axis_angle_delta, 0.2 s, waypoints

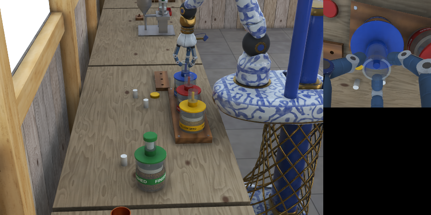R 327 -191 976, 2 0 -100, 32 95 0, 35, tips 0 -26 146, 22 12 146, -21 12 146. Base. Camera 525 1693 1749, -4 -88 -47, -100 4 0

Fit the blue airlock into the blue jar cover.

position: 0.0 0.0 -0.2; rotation: 0.13 0.99 0.09 0.8; gripper: 3.3; thumb: 0.0 -0.1 0.0
base: 0.0 0.1 0.0
